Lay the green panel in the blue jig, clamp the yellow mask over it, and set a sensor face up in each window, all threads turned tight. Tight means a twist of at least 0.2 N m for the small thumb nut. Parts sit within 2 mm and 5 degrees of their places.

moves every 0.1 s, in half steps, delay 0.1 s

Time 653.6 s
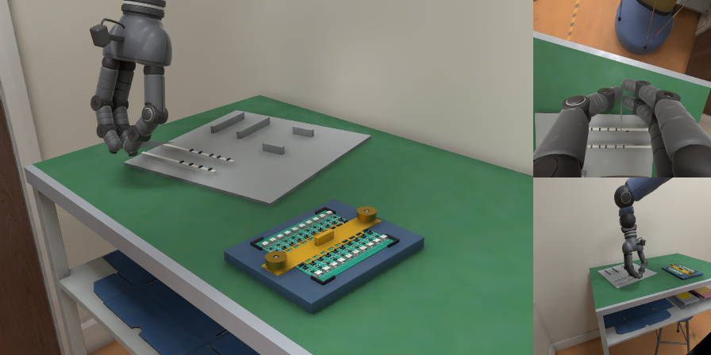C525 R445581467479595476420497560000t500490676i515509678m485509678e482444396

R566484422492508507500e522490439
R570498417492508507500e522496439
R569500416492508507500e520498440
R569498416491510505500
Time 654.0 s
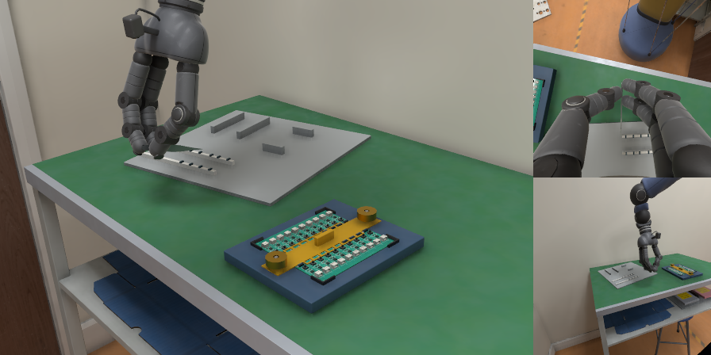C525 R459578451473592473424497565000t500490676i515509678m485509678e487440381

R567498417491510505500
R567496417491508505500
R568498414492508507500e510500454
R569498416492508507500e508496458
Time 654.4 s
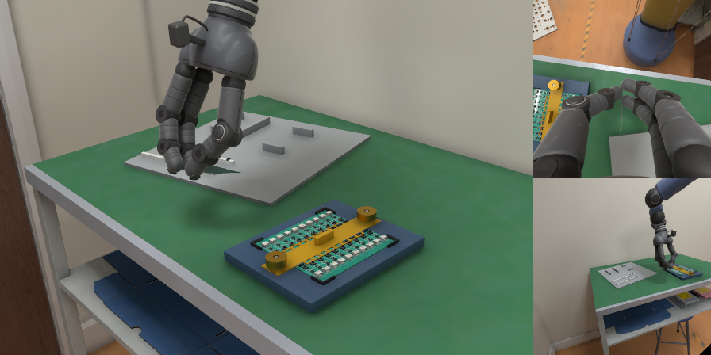C525 R474578433467589470429497570000t500490676i515509678m485509678e491440367

R569498416491508505500
R569498416491508505500
R567498417492508507500
R565502420492508507500e504508484
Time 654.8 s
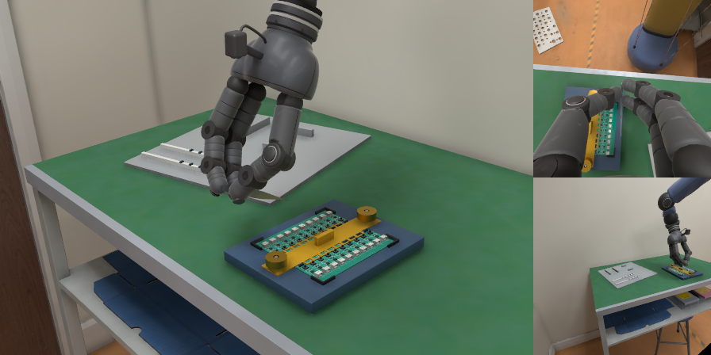C525 R489578415460586468434497575000t500490676i515509678m485509678e493439356

R558508429493506504500
R539520452495504503500
R520530475
R507522492497500499500
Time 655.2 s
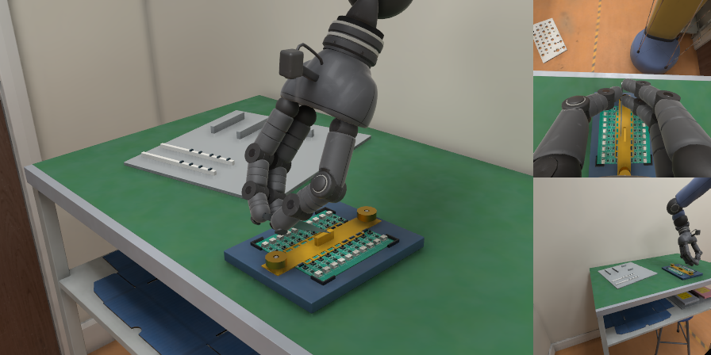C525 R500581402455583467437497578000t500490676i515509678m485509678e494441351

hold
hold
R496496500
hold
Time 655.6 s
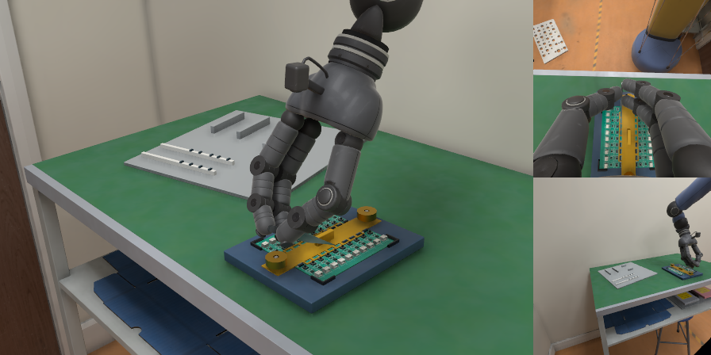C525 R500583401455583466437498578000t500490676i515509678m485509678e494443352

hold
hold
R489512497508502490500
R483526494517504481500
R478530490521506476500
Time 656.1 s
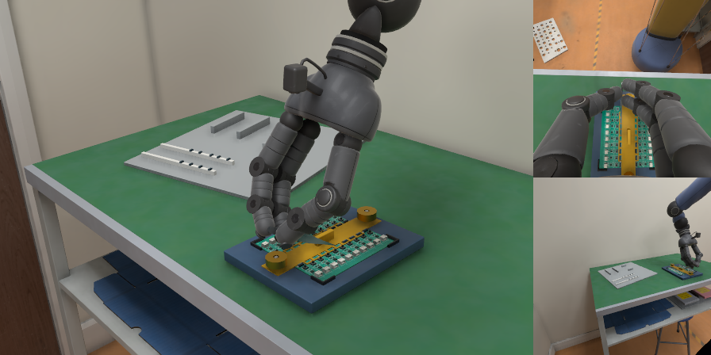C525 R500584401457584468437498578000t500490676i515509678m485509678e495443349

R480524493517506478500e506524411
R487514498511504487500
Ri500488495m500491497
hold
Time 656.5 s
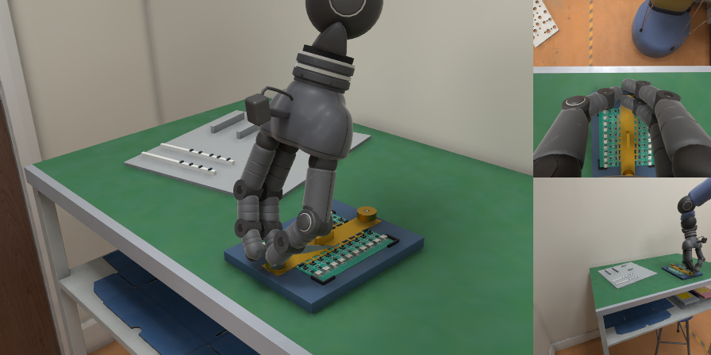C525 R497589400469593479440498580000t500489676i515509678m485507676e496446331

hold
R497506499i500488494m500493498
hold
hold
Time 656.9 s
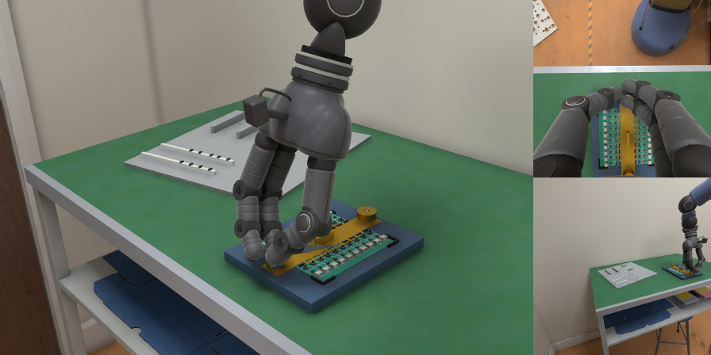C525 R497589400469593480440497580000t500489676i515509678m485507676e496446330

hold
hold
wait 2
R496510500500500500500
R493514500
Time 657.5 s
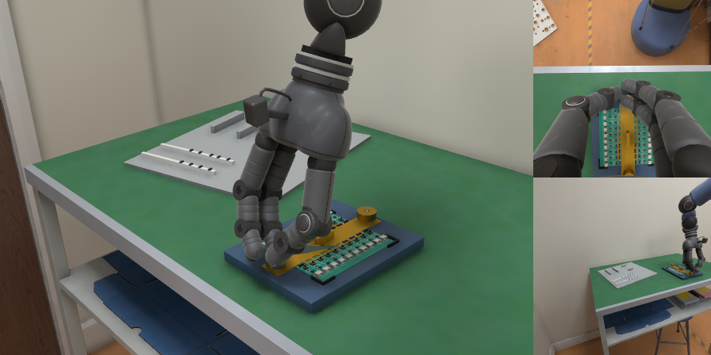C525 R497589400469593480440497580000t500489676i515509678m485507676e496446330

R495516499
R496518498
hold
hold
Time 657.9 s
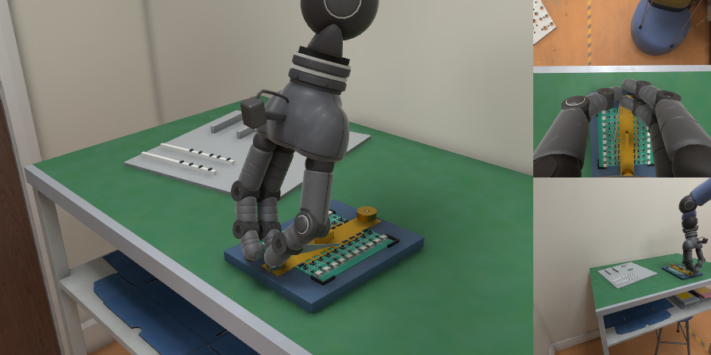C525 R497589401470593481440497580000t500489676i515509678m485506675e496446330

R499516498
R500516500
hold
hold
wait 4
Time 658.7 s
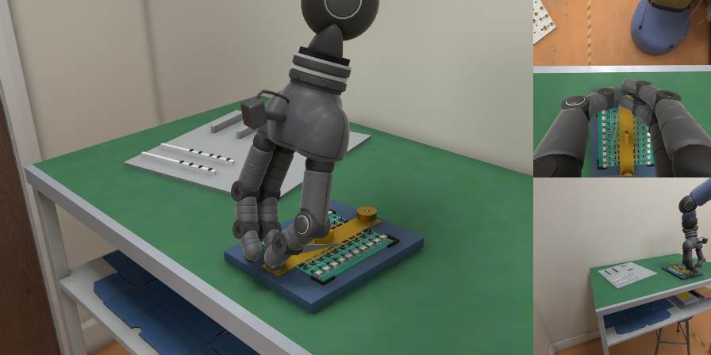C525 R497590401469593481440497580000t500489676i515509678m485506675e496447330

hold
Rt500512495i500490496m500495500
Rt500510496i500492497m500497501
Rt500509496i500493497m500498501
Rt500508497i500494497
Rm500499502
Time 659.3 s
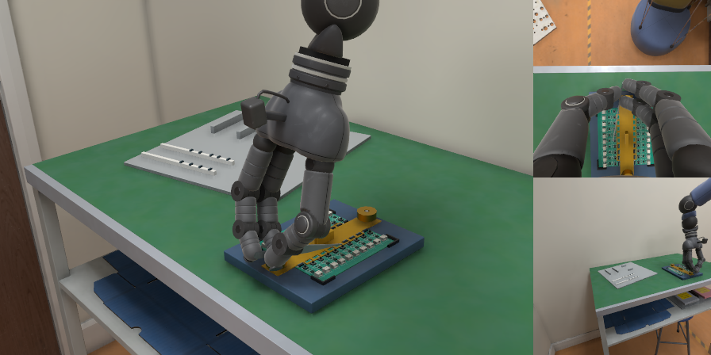C525 R497590401469593481440497580000t500488676i515510678m485506674e496447330

Rt500507498i500494498m500500502
Ri500494498
hold
Rt500507498i500495498
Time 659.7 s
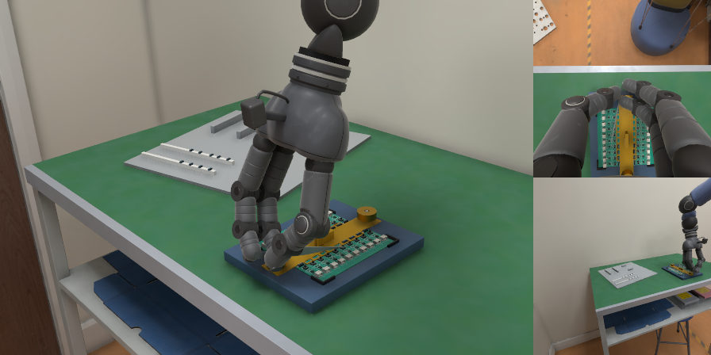C525 R497590401469593481440497580000t500488677i515510679m485505674e496447330

hold
Rm500501503
Rt500506497
hold
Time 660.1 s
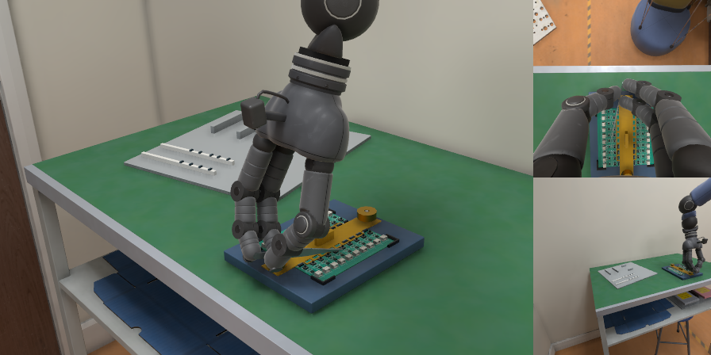C525 R497590401469593481440497580000t500487677i515510679m485505674e496447330

R500512500
R502508499t500506498m500502503
R502496499497500502500i500496498
R503486498496498505500
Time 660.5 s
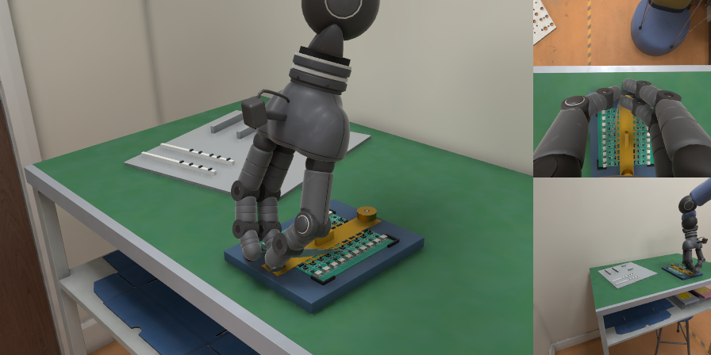C525 R497589401469593480440497580000t500487677i515510678m485506675e496447330

R508484498493494508500
R511488496493492511500t500505498m500498499
R506492499493494508500m500497499
Ri500496499
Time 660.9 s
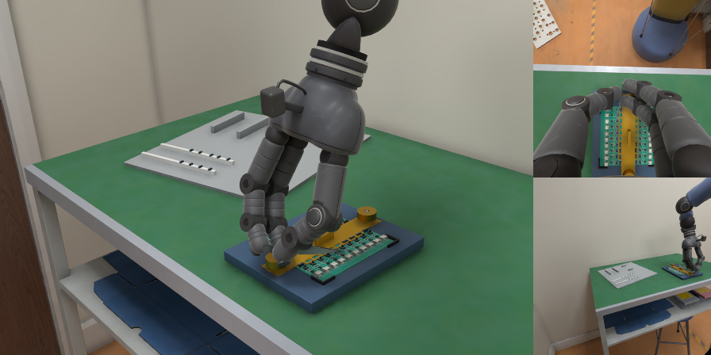C525 R499587400464590476437496578000t500488677i515510678m485508677e496445335

hold
hold
R497498499
hold
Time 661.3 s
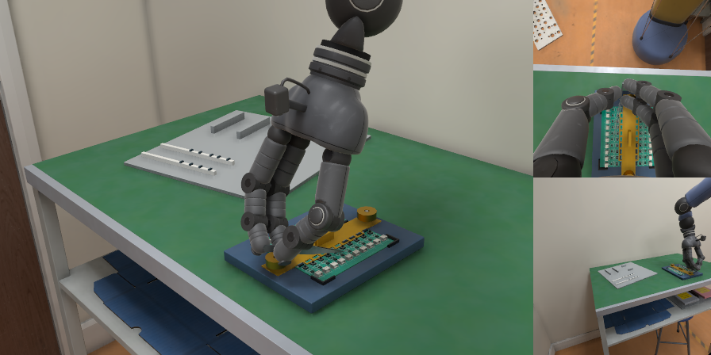C525 R499587400464590475437496577000t500488677i515510679m485508677e496445337

hold
hold
hold
Rt500503499
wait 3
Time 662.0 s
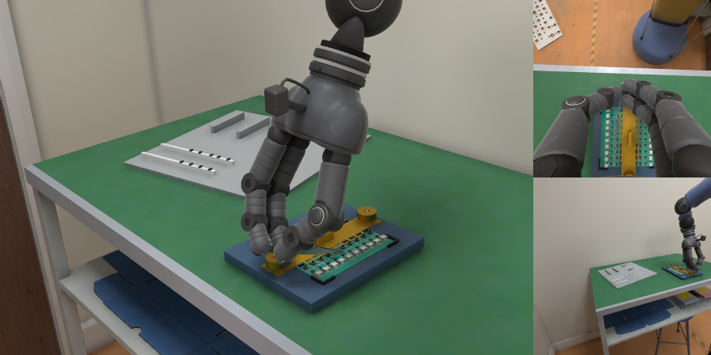C525 R499587400464590475437496577000t500488677i515510679m485508677e496445337

hold
R497500499
hold
hold
R498498501
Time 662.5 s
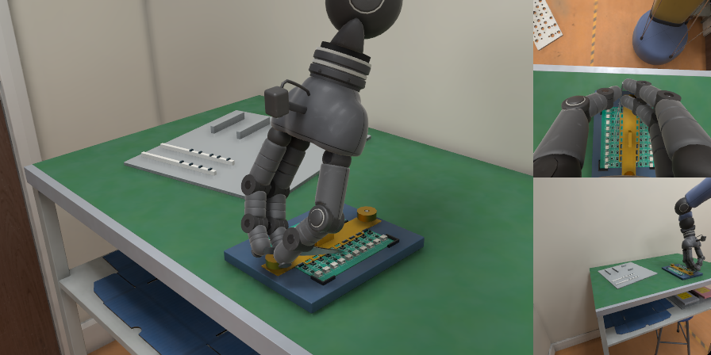C525 R499588399464590475437496577000t500488677i515510679m485508677e496446337

hold
hold
R496488500503492501500
R494480501504488502500i500498499
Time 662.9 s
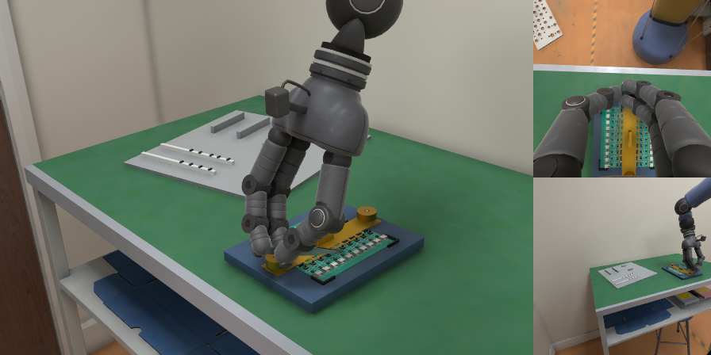C525 R499588399464590475436496577000t500488677i515510679m485508677e496446337

R496482500503490501500
R497492502m500498499
hold
hold
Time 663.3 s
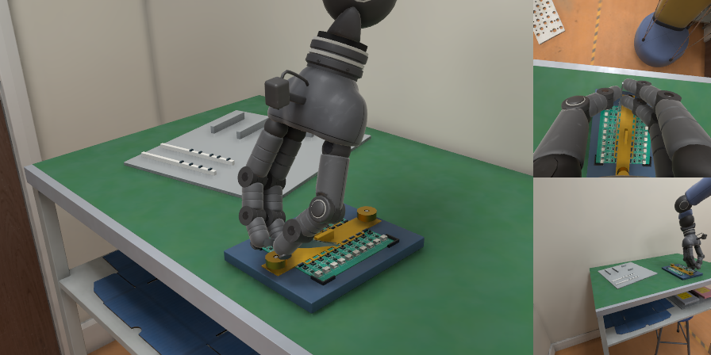C525 R499585400465590474432495573000t500487677i515510679m485508677e495444336

hold
hold
hold
R497496499
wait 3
R497494502t500506497i500496498m500494497
R497488502t500510496i500493497m500491496
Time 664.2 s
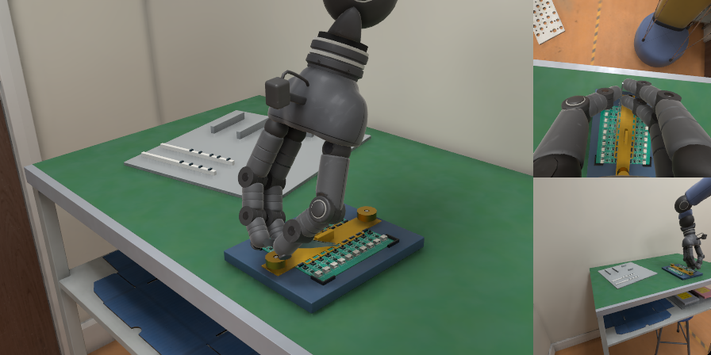C525 R499585399465590474432495573000t500487677i515510679m485508677e495444337

R498482501t500512495i500491497m500490495
R497474502e497486502
R495462512500494500500m500490496e494476517
R492454526500486500500e492470537
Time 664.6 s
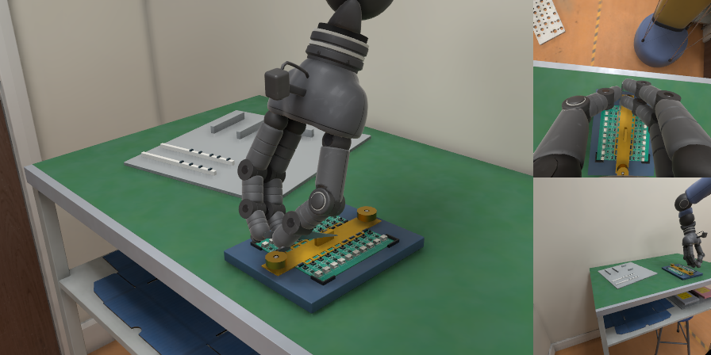C525 R499582400465590474432494573000t500489677i515509678m485507677e495442336

R489462548498470501500
R483478566498454501500
R483490577498444501500
R481496578498442501500
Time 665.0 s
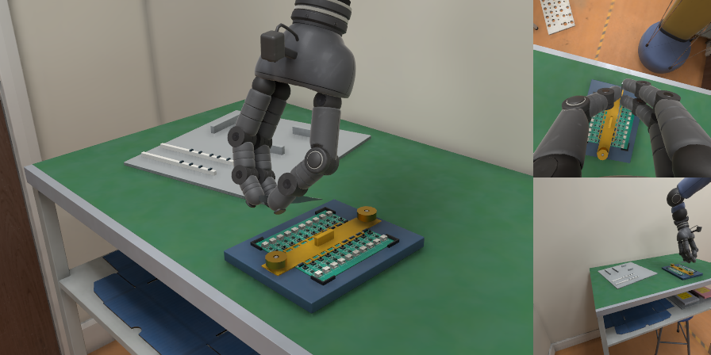C525 R497575408470590467419494558000t500489677i515509679m485507677e492435350

R482496576498444501500e466482629
R481496574498444501500
R481496574497444499500
R481498574497444499500i500492497m500490495
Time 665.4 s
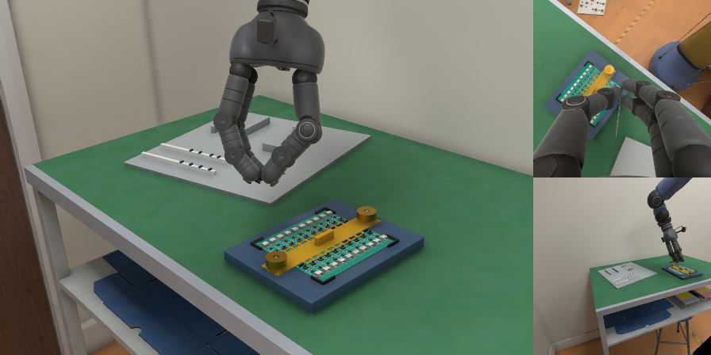C525 R494575426487589456401493515000t500489677i515509679m485507677e484429381

R482496576499444498500
R482496576500444500500e452486593
R479496575500444500500e449484588
R479496575499444498500
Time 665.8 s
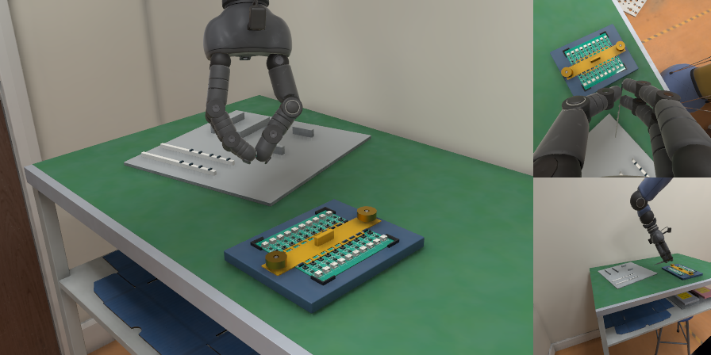C525 R491575440503588453402493480000t500489677i515509679m485507677e476427396

R481498574499444498500
R482498573499444498500
R481498571499442498500
R480498572499442498500e476508537
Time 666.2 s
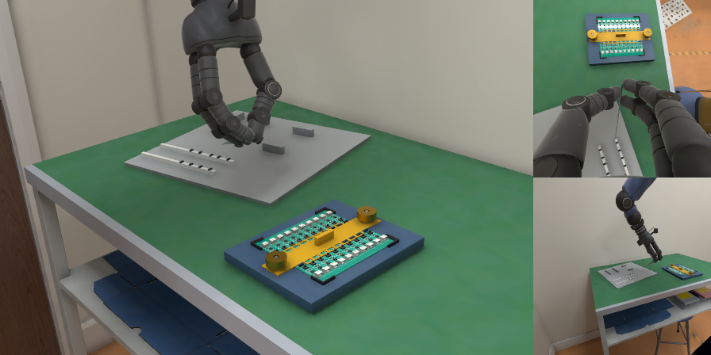C525 R488575455522588457418493443000t500489677i515509679m485507677e466424412

R482496573499444498500e482510529
R483498570499444498500t500510496m500489495e479504528
R482496573501444497500e489510520
R480498572501444497500e496514514
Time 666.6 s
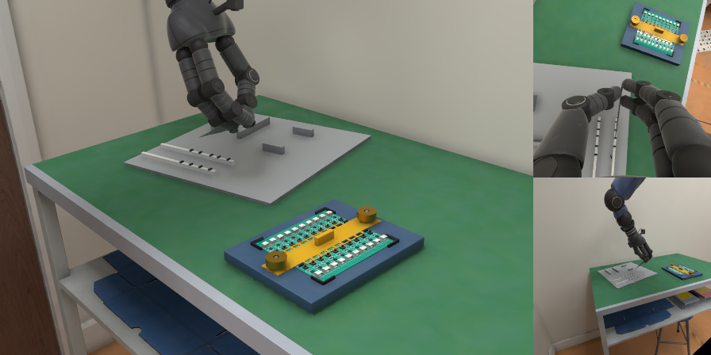C525 R485575471538587469448492415000t500488677i515509679m485507677e460423419

R483500570500444500500e500512507
R483500570499444498500e512522497
R483504570501444497500e531542486
R485510565502446499500e534542483
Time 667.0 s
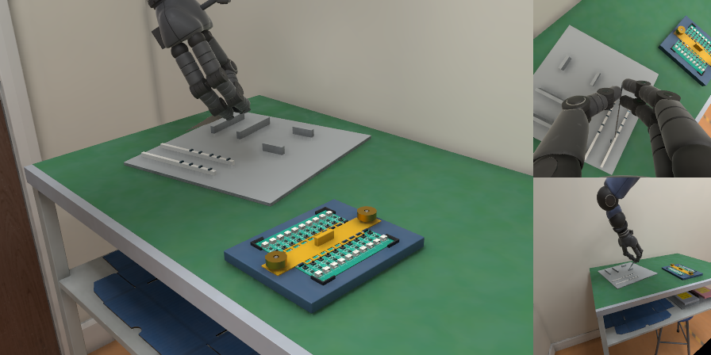C525 R482575486548586486486492401000t500488677i515509679m485506676e460426421

R489520548502458499500e531546486
R491528528502474499500e531554486
R495522512502488499500e524544490
hold
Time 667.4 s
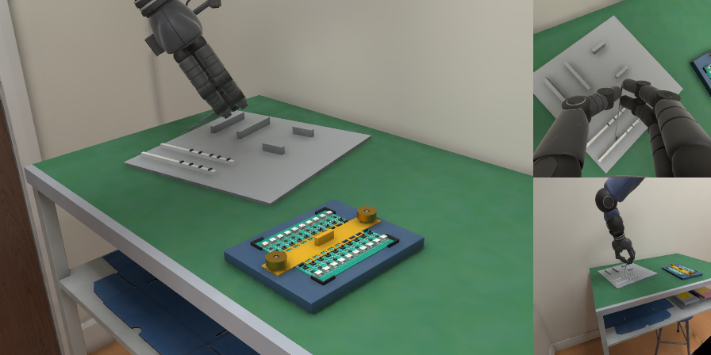C525 R480579497551586501516492402000t500488677i515509679m485506676e466435418

hold
hold
hold
hold
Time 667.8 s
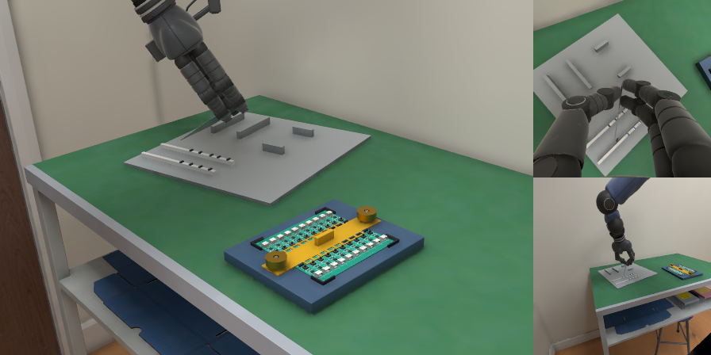C525 R480581497551586503517493402000t500488677i515509679m485506676e467436418

hold
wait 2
R500490479500520504500t500508497i500494498m500491496
R504484459500542507500i500495498m500492496
R507486445501554509500t500507497m500493497
